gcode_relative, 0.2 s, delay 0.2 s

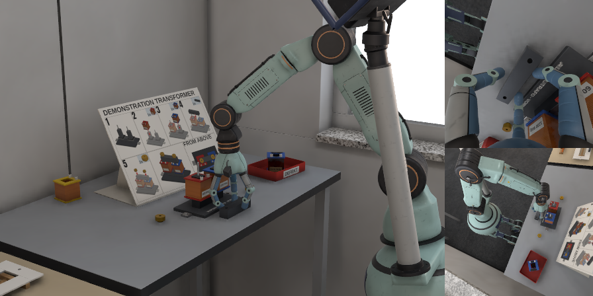R 409 93 26, -9 1 -100, 99 -10 -9, 54, tips 0 -36 146, 30 17 145, -30 17 146. Base. Camera -474 1721 717, 47 -84 -28, -87 -49 -1

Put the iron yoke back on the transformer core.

G91 G1 X0.0 Y0.0 Z0.0 A0.0 B0.0 C0.0 S63.3
